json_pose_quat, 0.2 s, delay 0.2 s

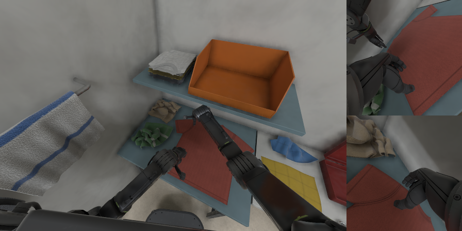R 651 -75 848, 0 0 -100, 100 2 0, 48, tips 13 9 104, 18 70 105, 4 70 105, -10 70 102, -23 72 92. L 382 -2 847, 0 1 -100, -87 49 0, 48, tips 13 -9 105, 18 -70 105, 4 -69 105, -10 -71 102, -23 -72 92. Base. Head 6 49. Camera 132 8 1479, 65 6 -75, 10 -100 0
{"right": {"position": [0.651, -0.075, 0.848], "rotation": [0.001, 0.699, 0.715, -0.001], "gripper": 0.048, "thumb": [0.013, 0.009, 0.104], "index": [0.018, 0.070, 0.105], "middle": [0.004, 0.070, 0.105], "ring": [-0.010, 0.070, 0.102], "little": [-0.023, 0.072, 0.092]}, "left": {"position": [0.382, -0.002, 0.847], "rotation": [0.004, -0.503, 0.864, 0.002], "gripper": 0.048, "thumb": [0.013, -0.009, 0.105], "index": [0.018, -0.070, 0.105], "middle": [0.004, -0.069, 0.105], "ring": [-0.010, -0.071, 0.102], "little": [-0.023, -0.072, 0.092]}, "base": [0.000, 0.000, 0.000], "head": [0.098, 0.851]}

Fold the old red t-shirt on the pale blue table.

{"right": {"thumb": [0.013, 0.009, 0.105]}, "left": {"thumb": [0.013, -0.008, 0.105], "index": [0.018, -0.069, 0.105]}, "base": [0.000, 0.000, 0.148], "head": [0.095, 0.850]}
